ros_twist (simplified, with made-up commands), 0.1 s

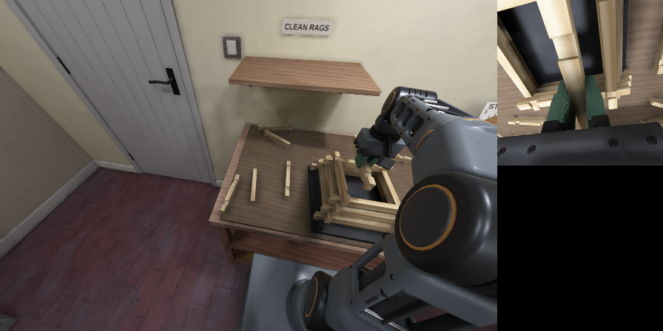R 435 -98 1023, 1 0 -100, 3 100 0, 15. Base. Camera 17 182 1398, 66 13 -74, 20 -98 0

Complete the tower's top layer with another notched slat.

twist: {linear: {x: -0.060, y: -0.238, z: 0.029}, angular: {x: 0.00, y: 0.00, z: 0.00}}
gripper: {position: 0.001}
cmd_vel: {linear: {x: 0.000, y: 0.000}, angular: {z: 0.00}}
